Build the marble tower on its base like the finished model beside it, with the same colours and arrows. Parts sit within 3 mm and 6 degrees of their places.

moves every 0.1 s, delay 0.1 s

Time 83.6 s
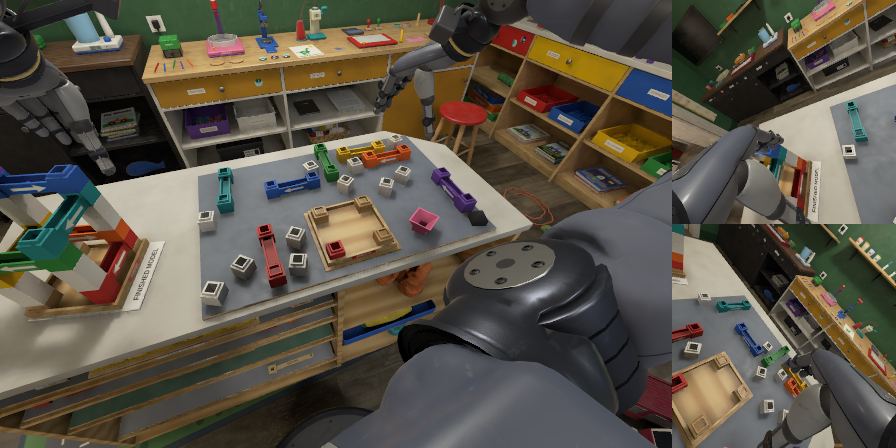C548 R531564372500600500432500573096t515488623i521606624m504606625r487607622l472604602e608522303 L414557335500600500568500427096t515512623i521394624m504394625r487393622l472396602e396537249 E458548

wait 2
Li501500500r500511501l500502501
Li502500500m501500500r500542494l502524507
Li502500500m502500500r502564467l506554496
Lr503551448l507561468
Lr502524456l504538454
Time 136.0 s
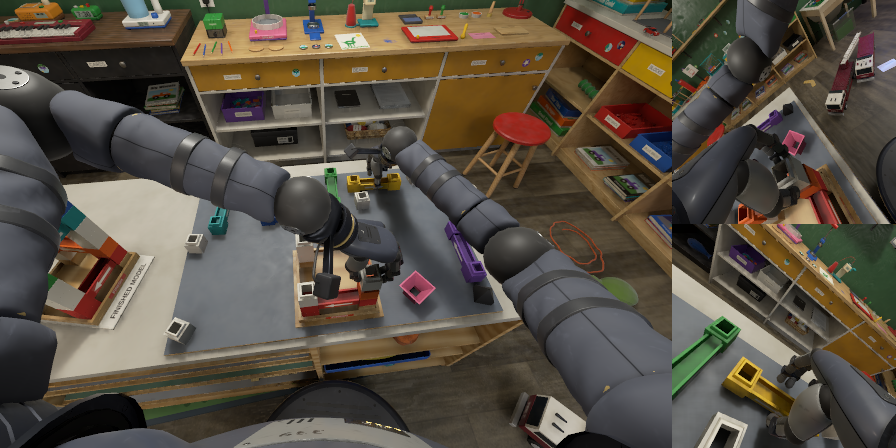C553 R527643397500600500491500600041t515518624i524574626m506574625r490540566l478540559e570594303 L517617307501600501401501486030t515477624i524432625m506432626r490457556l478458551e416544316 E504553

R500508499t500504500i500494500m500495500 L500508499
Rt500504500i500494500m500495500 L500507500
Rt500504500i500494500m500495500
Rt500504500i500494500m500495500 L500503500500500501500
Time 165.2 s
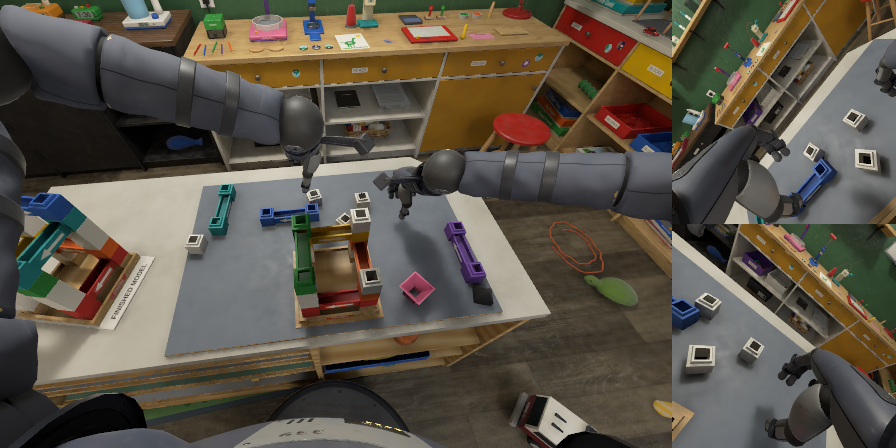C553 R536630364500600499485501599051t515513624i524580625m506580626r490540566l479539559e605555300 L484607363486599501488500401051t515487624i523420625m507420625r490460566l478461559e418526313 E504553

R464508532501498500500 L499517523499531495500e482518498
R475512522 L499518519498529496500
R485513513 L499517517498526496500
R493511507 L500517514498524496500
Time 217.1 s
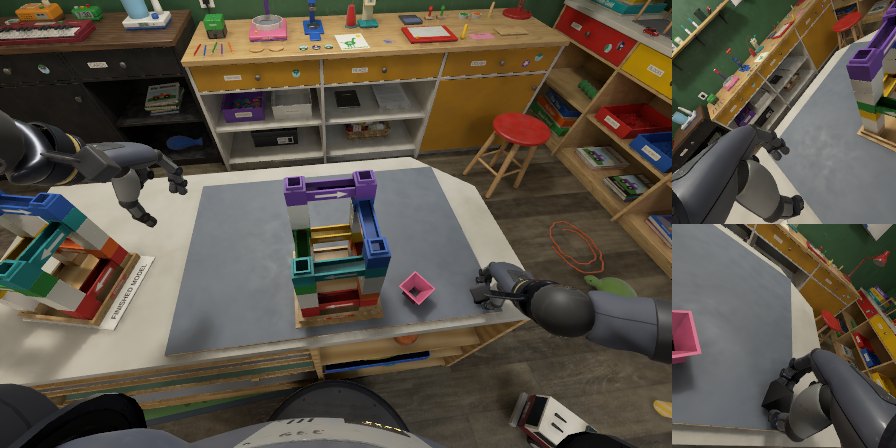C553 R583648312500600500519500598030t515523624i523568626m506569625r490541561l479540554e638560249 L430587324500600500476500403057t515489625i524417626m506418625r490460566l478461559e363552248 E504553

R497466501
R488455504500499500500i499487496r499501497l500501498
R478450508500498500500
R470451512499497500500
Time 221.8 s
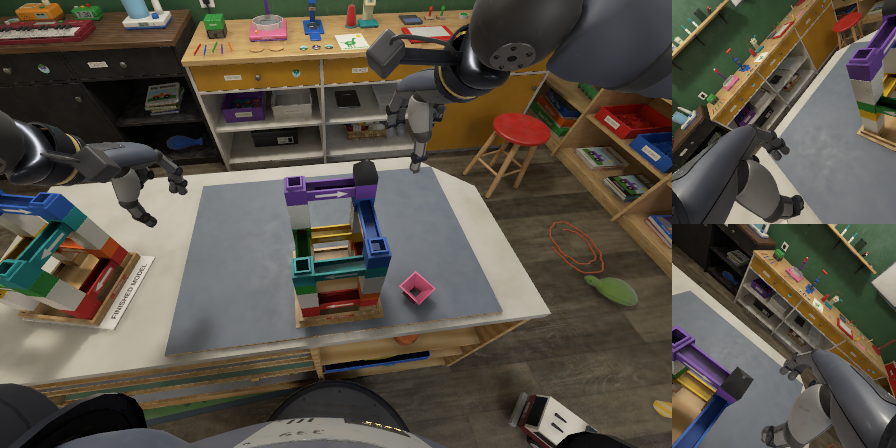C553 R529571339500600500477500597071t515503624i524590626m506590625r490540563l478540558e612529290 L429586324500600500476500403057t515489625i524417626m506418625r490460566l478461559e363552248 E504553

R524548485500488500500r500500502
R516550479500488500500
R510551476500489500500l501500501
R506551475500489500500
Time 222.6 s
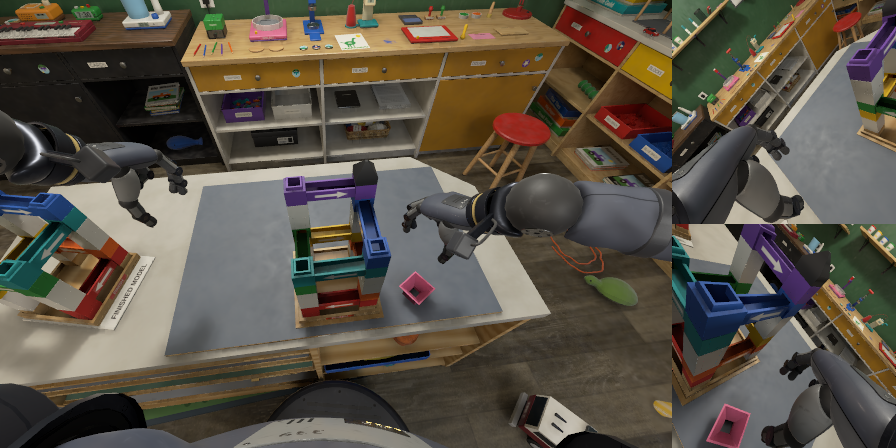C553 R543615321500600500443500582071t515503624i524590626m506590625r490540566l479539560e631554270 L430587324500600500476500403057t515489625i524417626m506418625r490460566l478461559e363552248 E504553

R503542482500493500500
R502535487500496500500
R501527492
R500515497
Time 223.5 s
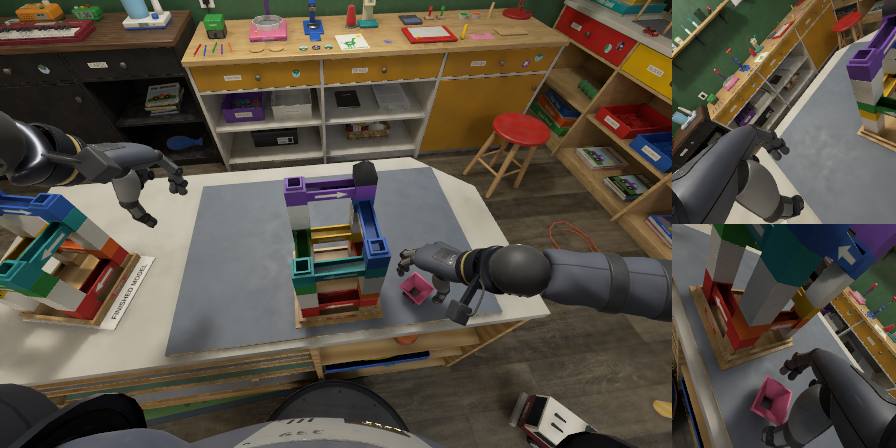C553 R545637313500600500435500576071t515503624i524590626m506590625r490540566l479539560e632564266 L430587324500600500476500403057t515489625i524417626m506418625r490460566l478461559e363552248 E504553

R500524500t500505500m500495500
R500523500500499500500i500496500m500495500
R500515500t500504500i500495500m500495500e498504504
R501508500t500504500m500495500
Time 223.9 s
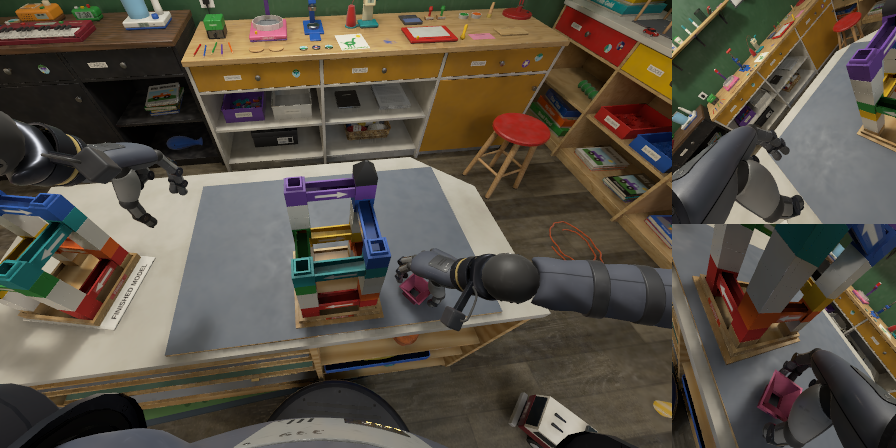C553 R544645313500600500434500575063t515507624i524586626m506585625r490540566l479539560e631567267 L430587324500600500476500403057t515489625i524417626m506418625r490460566l478461559e363552248 E504553

Rt500504500i500495500m500495500
R500500500t500504500i500495500m500495500
Rt500504500i500495500m500495500
Rt500504500i500495500m500495500
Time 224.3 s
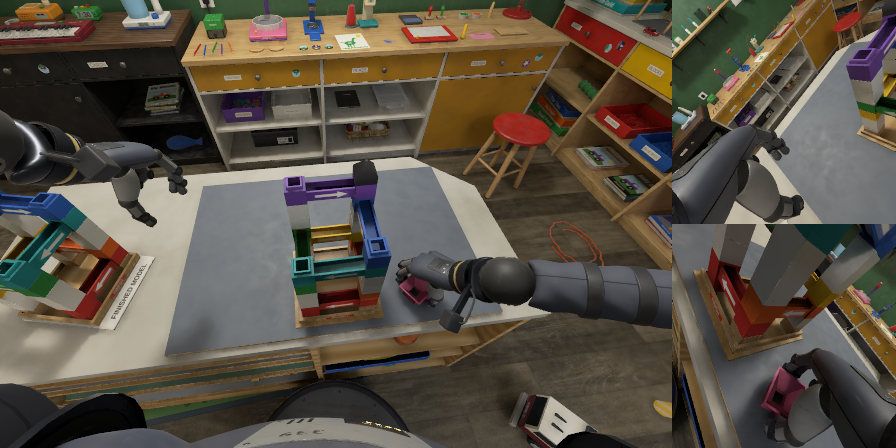C553 R545646313500600500434500575053t515512624i524580626m506579625r490540566l479539560e631567268 L430586324500600500476500403057t515489625i524417626m506418625r490460566l478461559e363552248 E504553

Rt500504500i500495500m500495500
Rt500504500i500495500m500495500
Rt500504500i500494500m500495500
Rt500504500i500494500m500495500
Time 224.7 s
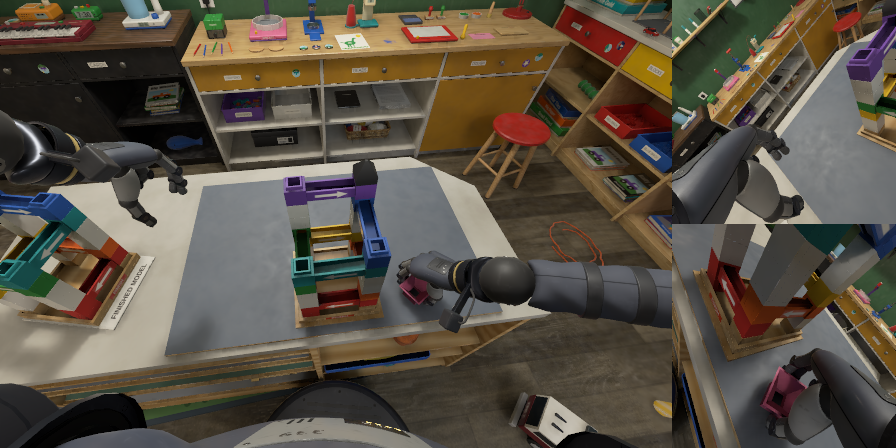C553 R544646313500600500434500575042t515517624i524574626m506573625r490540566l479539560e631567268 L430586324500600500476500403057t515489625i524417626m506418625r490460566l478461559e363552248 E504553

Rt500501500i500494500m500495500
Rt500504499i499498499m500499499
Rt501515497i499494498m500496498r500500498l500500498
Rt502524495i498491498m500492497r500500497
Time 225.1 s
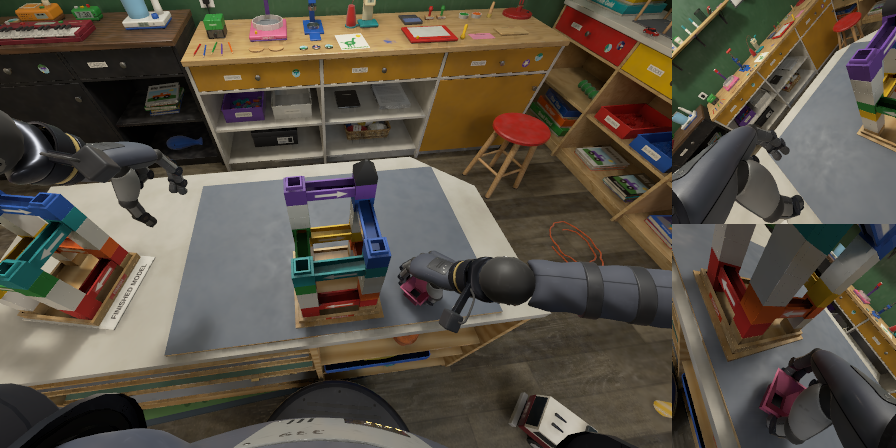C553 R544646313500600500434500575037t515517624i524569626m506569625r490540566l479539560e631567268 L430586324500600500476500403057t515489625i524417626m506418625r490460566l478461559e363552248 E504553

Rt502524494i499489497m500490496l500500497
Ri499487497m500488496r500500497
Rt502521495r500500497l501501498
Rl501501498
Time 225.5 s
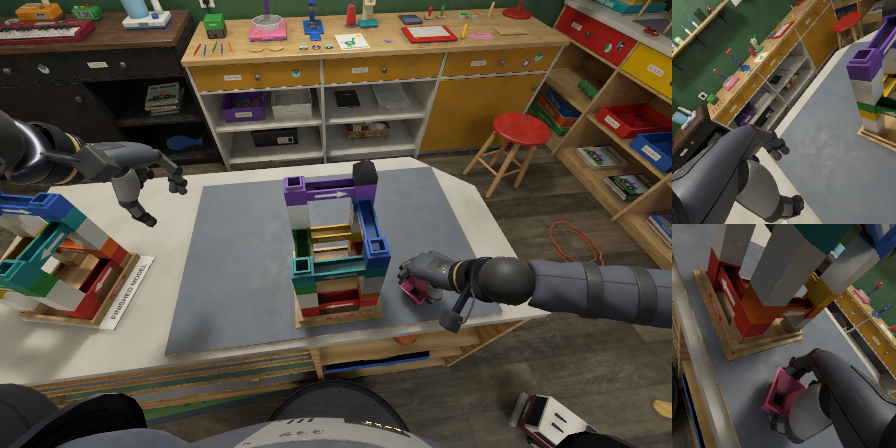C553 R544646313500600500434500575031t515523623i524569625m507569624r490540563l479540557e631567268 L430586324500600500476500403057t515489625i524417626m506418625r490460566l478461559e363552248 E504553

Rr500500497l501501498
R500497500
R500483500r500501497l500500498
R500466500
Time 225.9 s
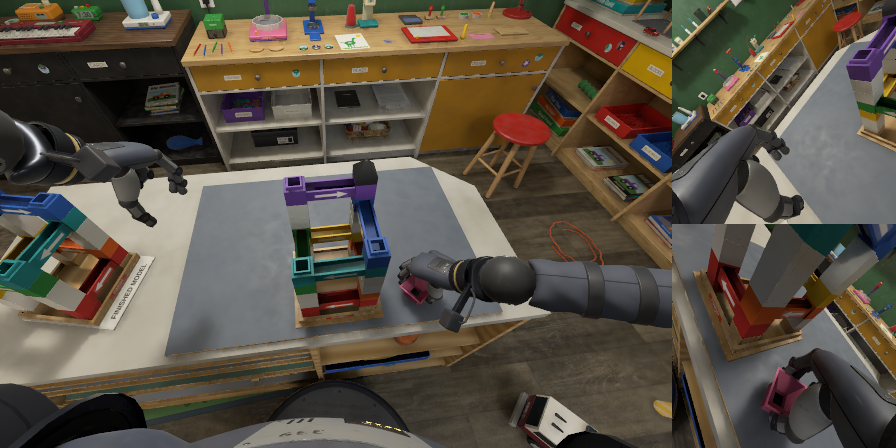C553 R545645313500600500434500575031t515522624i524569625m507569625r490540559l479541554e631567268 L430586324500600500476500403057t515489625i524417626m506418625r490460566l478461559e363552248 E504553

R500453500500501500500r500501498l500500498
R500445500500502500500
R500442500500504501500r499501498l500501498e505474492
R500441500500507501500
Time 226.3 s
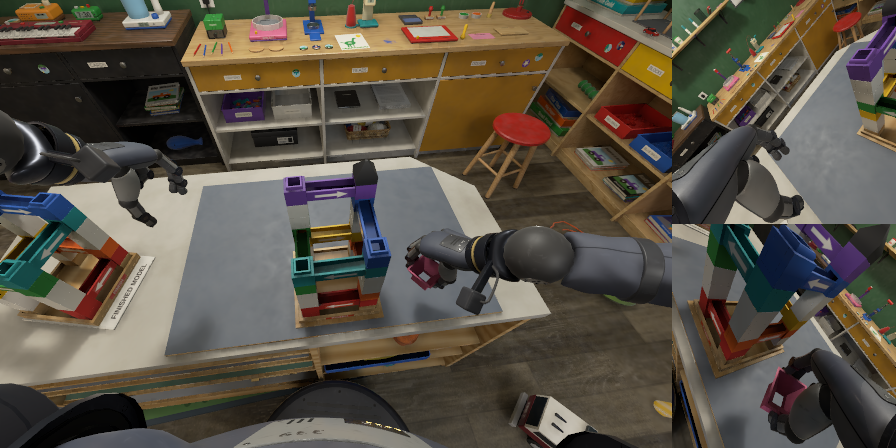C553 R545623313500600501435499576031t515522624i524569625m507569625r491541557l479541552e633559265 L430586324500600500476500403057t515489625i524417626m506418625r490460566l478461559e363552248 E504553

R500441500500509500500
R499442500500509500500
R499441501500509500500
R497442501500509500500e496473506
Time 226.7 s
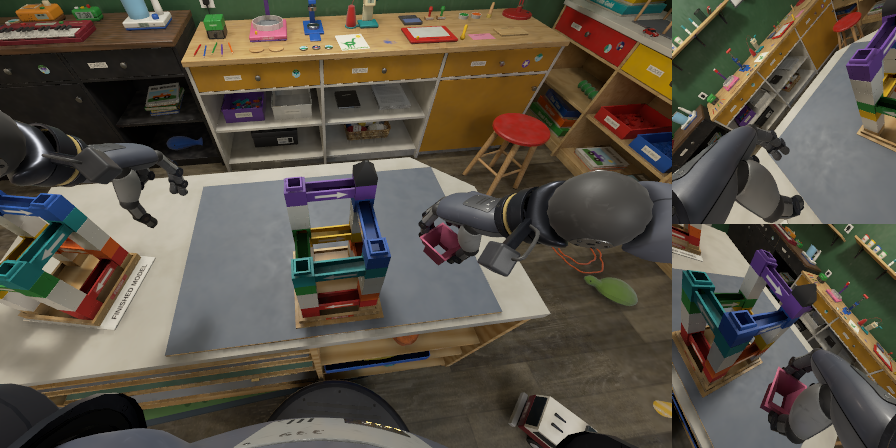C553 R545597313499600501446498584031t515522624i524569625m507569625r490542556l478542551e634549263 L430587324500600500476500403057t515489625i524417626m506418625r490460566l478461559e363552248 E504553

R490444503501509500500e489470516
R481447507501509500500e481466527
R468456511500509500500e470463539
R457467515500510500500e459463547
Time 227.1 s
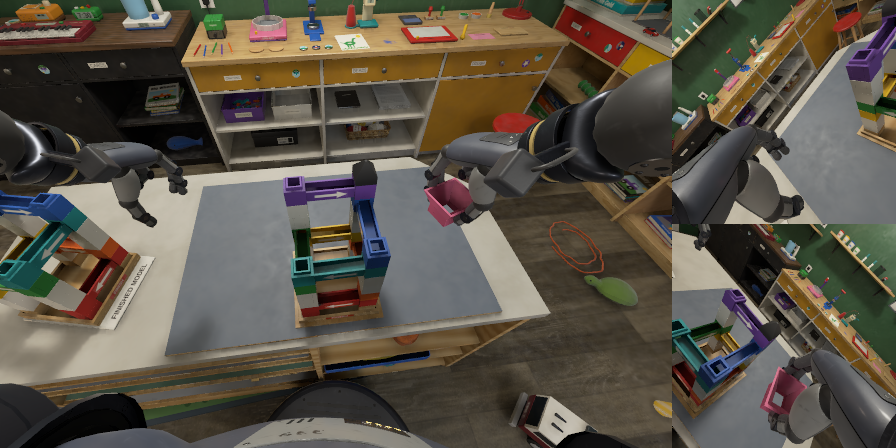C553 R538573315499600503459497591031t515522624i524569625m507569625r490542556l478542551e629536270 L429587324500600500476500403057t515489625i524417626m506418625r490460566l478461559e363552249 E504553

R449479517501510500500e450466548
R445487519501509500500t503521495m499488496r500501500e444469544
R444492518501509500500
R444493518502509501500
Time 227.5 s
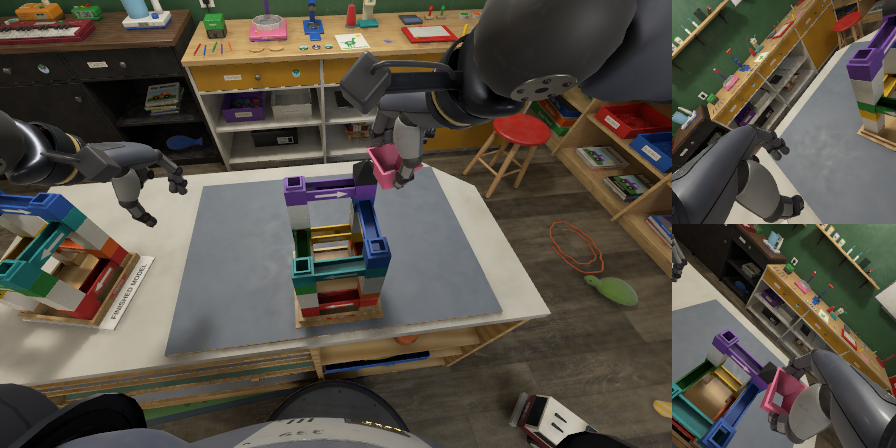C553 R516564322500600503473497596031t515522624i524569625m507569625r490542556l478542551e608520290 L430586324500600500476500403057t515489625i524417626m506418625r490460566l478461559e363552248 E504553

R445497518502509501500
R446501517501508500500e438489521
R452510515501506500500e446496516
R462519512501504500500e458505513
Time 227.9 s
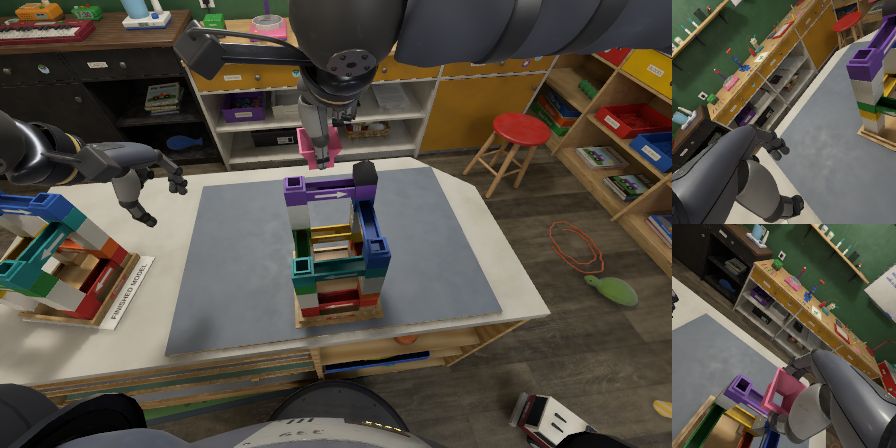C553 R491564330500600505485495599031t516522624i524569625m507569625r490543556l478542551e580513302 L430587324500600500476500403057t515489625i524417626m506418625r490460566l478461559e363552248 E504553

R478525507e475510510
R492524503500501501500e489510507
R499515501
hold
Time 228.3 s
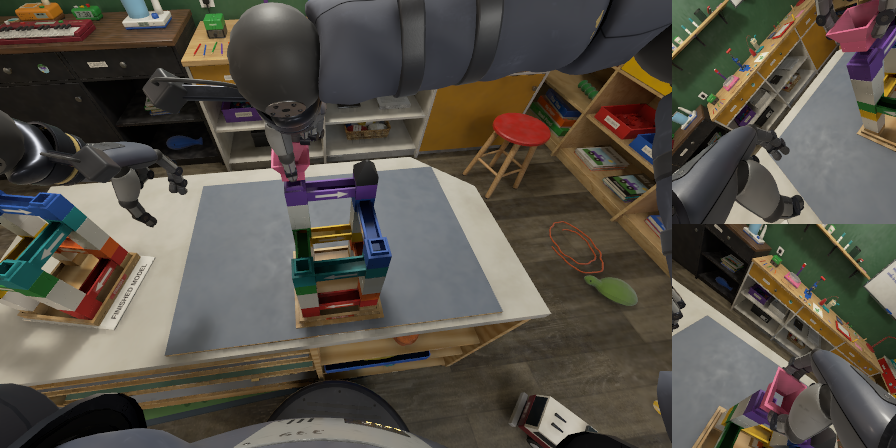C553 R483574333500600505489496599031t516522624i524569625m507569625r490543556l478542551e567516306 L430587324500600500476500403057t515489625i524417626m506418625r490460566l478461559e363552248 E504553

hold
hold
R500505500501499500500
R500509499
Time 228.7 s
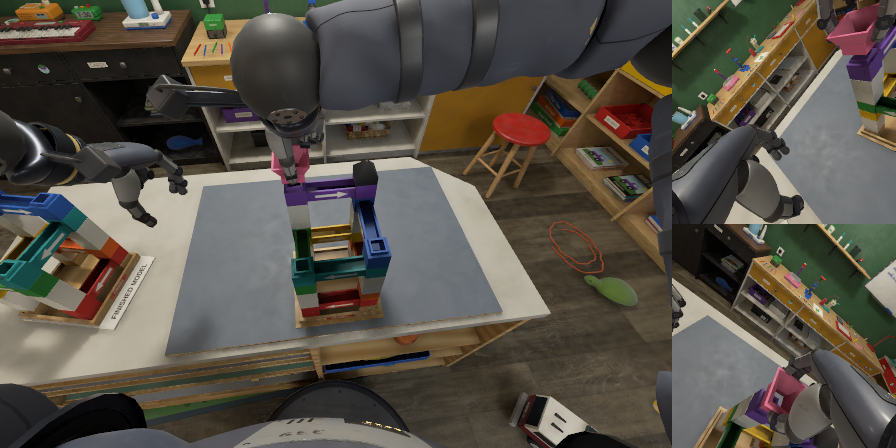C553 R483574333500600505489495599031t516522624i524569625m507569625r490543556l478542551e567517307 L430587324500600500476500403057t515489625i524417626m506418625r490460566l478461559e363552248 E504553

R500510499
R500509500
R500508500
R500506500
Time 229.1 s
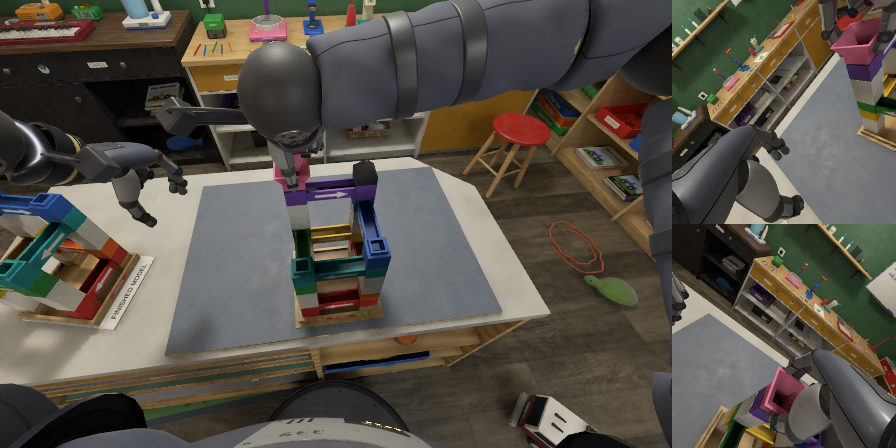C553 R483579333500600506488494599031t516522624i524569625m507569625r490543556l478542551e566519308 L430587324500600500476500403057t515489625i524417626m506418625r490460566l478461559e363552248 E504553

R501504500
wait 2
R500503500t502516497i498491498m499491497
R501502500t501505499i499497499m500497499
R501501500t500499500i500501500m500501500
Rt500498500i501502500m500502500
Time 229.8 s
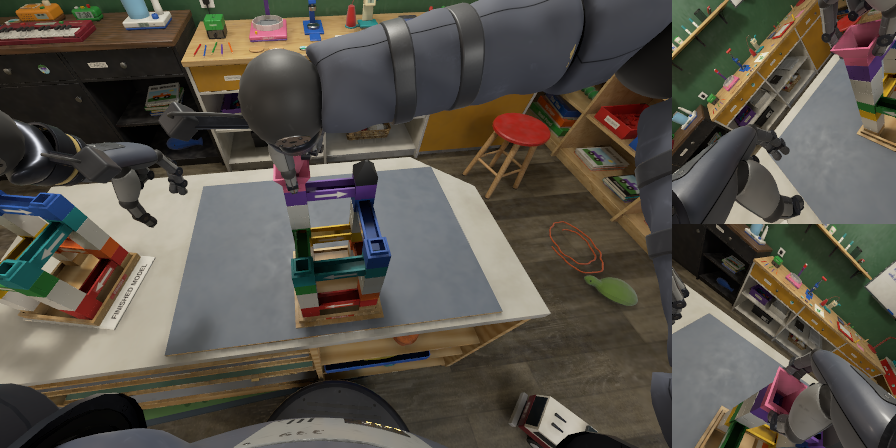C553 R483579333500600506488494599032t516522624i524569625m506569625r490543556l478542551e566520308 L430587324500600500476500403057t515489625i524417626m506418625r490460566l478461559e363552248 E504553

R500499500t500497500i501503500m500503500
R500496500t500496500i500504500m500504500
R500494500t500488500i500513500m500514500r500500503l500499504
R500494500t500487501i499516501m500516501r500499504l500499503
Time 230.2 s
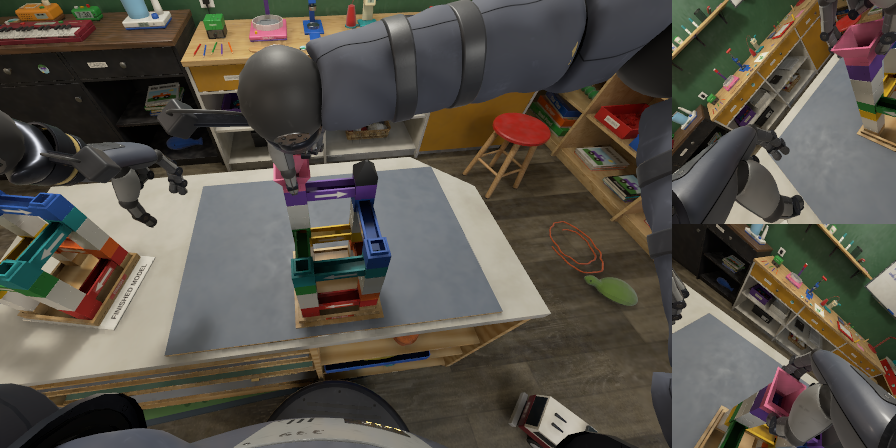C553 R483578333500600506488494599041t515517624i525573625m507573625r490543556l478542551e566520308 L430587324500600500476500403057t515489625i524417626m506418625r490460566l478461559e363552248 E504553

R500494500m500513500r500498507l501498506
R501493500r500499504l500500503
R501492500r500501503l500500503
R500490500r500500502l500500502
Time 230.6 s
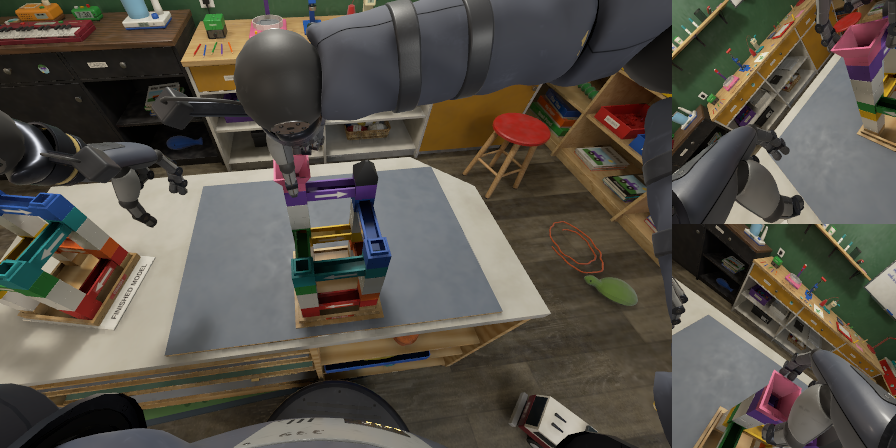C553 R483576333500600506488494599068t515505625i524588626m507588625r490541562l478540557e567518307 L430587324500600500476500403057t515489625i524417626m506418625r490460566l478461559e363552248 E504553

R500485500r500500502
R499480500e500489494
R493473500r500499501l500500501e495486493
R485467500499499500500r500499501e487486494
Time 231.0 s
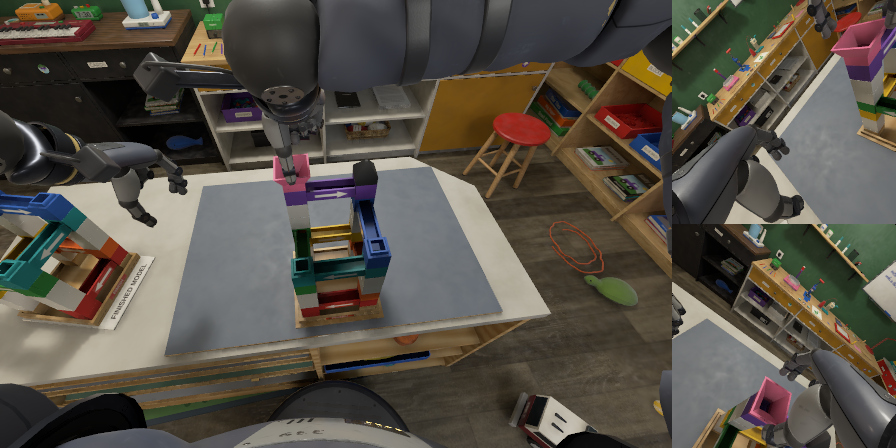C553 R482568333500600506488494599068t515505625i524588626m507588625r490541564l478540558e567515306 L430586324500600500476500403057t515489625i524417626m506418625r490460566l478461559e363552248 E504553

R473468501498500500500e473487496
R462472503497501500500r500500501l501499501e461490496
R458479503497500500500r500500501
R462487503498500500500
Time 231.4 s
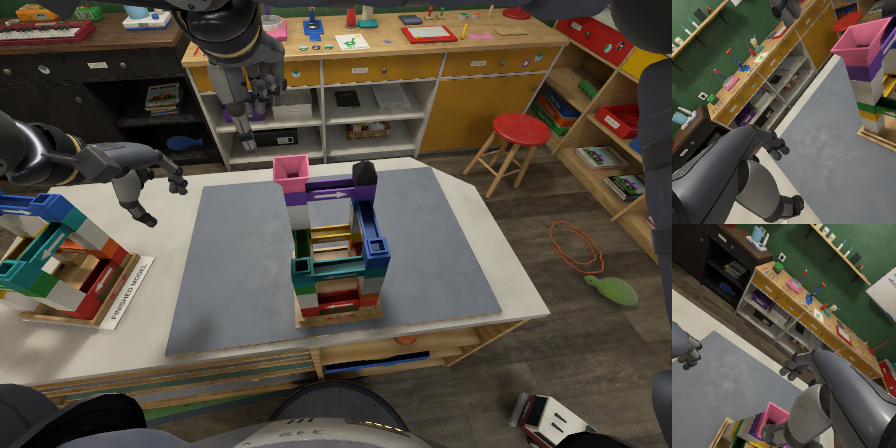C553 R469555334500600502488498599068t515505625i524588626m507588625r490540566l479539560e556510304 L430587324500600500476500403057t515489625i524417626m506418625r490460566l478461559e363552248 E504553

R472498502
R483508501
R493507501500500500500
hold
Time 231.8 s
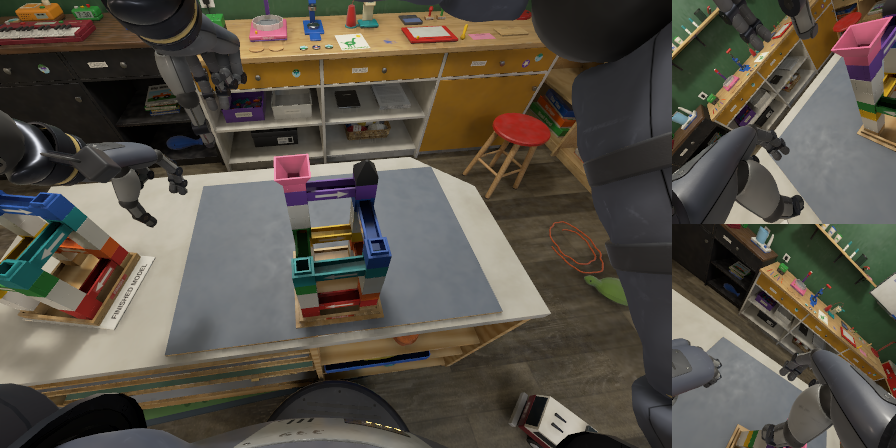C553 R458555334500600500488500599068t515505625i524588626m507588625r490540566l479539560e542511303 L430587324500600500476500403057t515489625i524417626m506418625r490460566l478461559e363552248 E504553

R500500500
hold
hold
hold
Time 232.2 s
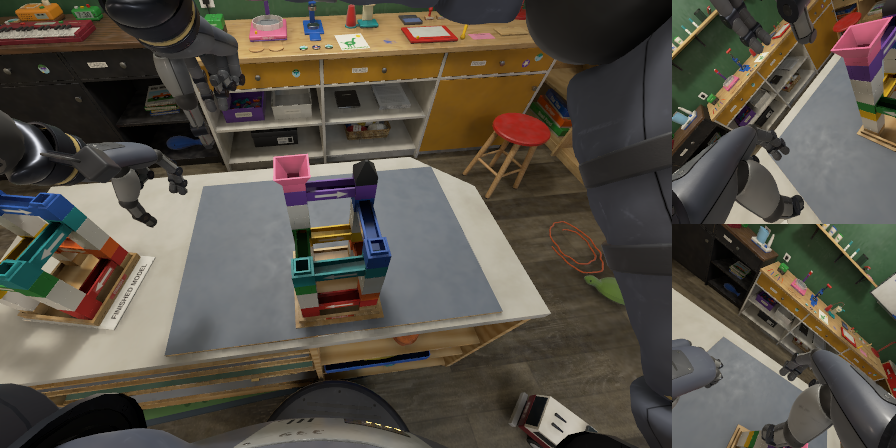C553 R458555334501600500488500599068t515505625i524588626m507588625r490540566l479539560e542511303 L430587324500600500476500403057t515489625i524417626m506418625r490460566l478461559e363552248 E504553

hold
hold
hold
hold
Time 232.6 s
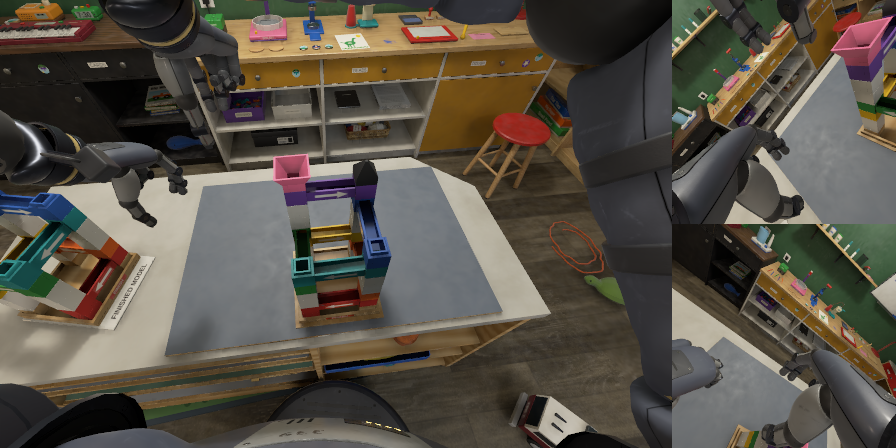C553 R458555334500600500488500599068t515505625i524588626m507588625r490540566l479539560e542511303 L430587324500600500476500403057t515489625i524417626m506418625r490460566l478461559e363552248 E504553

done
